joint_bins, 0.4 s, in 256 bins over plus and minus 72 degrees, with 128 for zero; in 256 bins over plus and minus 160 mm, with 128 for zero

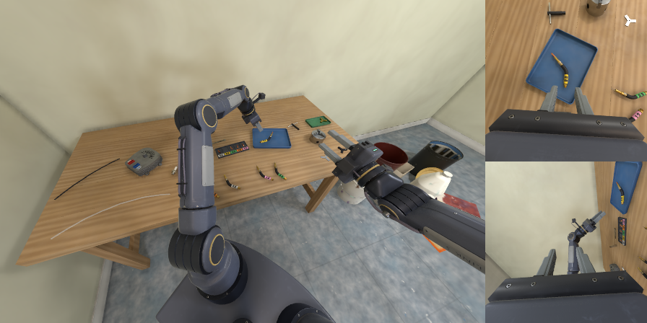R joints 20 22 42 117 112 35 -53, 482 38 332, 48 88 4, -15 13 -98, 40. L joints 21 44 6 54 0 58 -56, 668 370 126, 40 -27 -88, -56 -83 0, 34. Torso joints 445. Camera 37 45 656, 54 37 -76, 56 -83 0

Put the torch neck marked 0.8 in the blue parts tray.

128 128 128 128 128 128 128 92 128 128 128 128 128 128 128 78 128
